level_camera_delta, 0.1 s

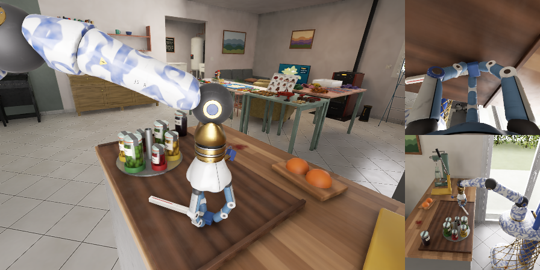R 19 335 348, 0 100 0, 40 0 -92, 24, tips 0 -20 146, 18 10 146, -17 10 146. Base. Camera 366, 1 38 93, 100 -3 0

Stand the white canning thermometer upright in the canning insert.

R498479502503496495485t500510496i487492493m513494494 B500500500
